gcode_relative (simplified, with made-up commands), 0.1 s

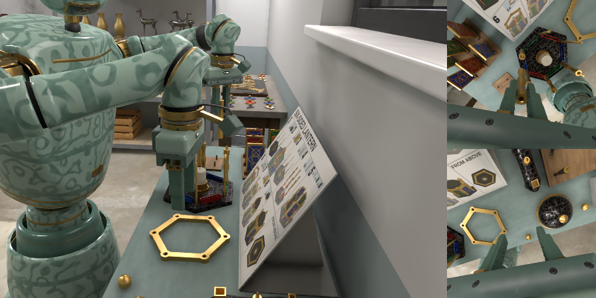R 539 -333 222, 1 0 -100, 3 -100 0, 52. L 498 122 243, -1 1 -100, -74 -68 0, 17. Base. Camera 709 -824 516, -19 91 -38, 98 22 3

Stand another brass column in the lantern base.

T2 G91 G1 X7.3 Y-18.8 Z13.4 A0.0 B0.0 C0.0 S11.4
